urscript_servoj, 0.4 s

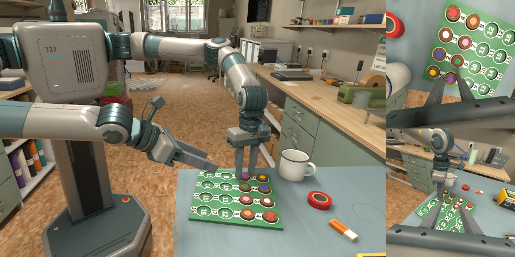R joints 81 14 -92 75 -75 29 -27, 740 177 141, 23 81 -53, 96 -27 0, 56. L joints 90 39 -107 69 -84 74 -166, 727 351 23, 0 0 -100, -27 -96 0, 37. Torso joints 694. Camera 1158 -178 473, -74 55 -40, 59 80 0
servoj([1.4132, 0.2491, -1.5992, 1.3170, -1.3161, 0.4988, -0.4645]) # right
rq_move(143) # right
servoj([1.5637, 0.6743, -1.8697, 1.2044, -1.4638, 1.2838, -2.9027]) # left
rq_move(182) # left
set_torso([0.694])

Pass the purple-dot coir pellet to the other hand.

servoj([1.4133, 0.2494, -1.5995, 1.3179, -1.3165, 0.4984, -0.4638]) # right
servoj([1.5994, 0.6788, -1.8604, 1.2230, -1.4546, 1.3214, -2.8921]) # left
rq_move(192) # left
